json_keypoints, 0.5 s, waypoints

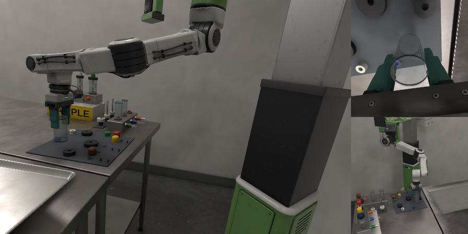R 531 499 108, 0 0 -100, -76 65 0, 49. Base. Camera -314 545 373, 79 -56 -24, -55 -83 12
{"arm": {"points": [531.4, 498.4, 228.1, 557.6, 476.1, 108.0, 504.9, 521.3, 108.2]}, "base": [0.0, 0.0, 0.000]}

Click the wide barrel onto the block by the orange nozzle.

{"arm": {"points": [652.1, 364.6, 300.4, 673.2, 346.5, 180.4, 630.9, 382.7, 180.4]}, "base": [-0.1, 0.0, 0.000]}
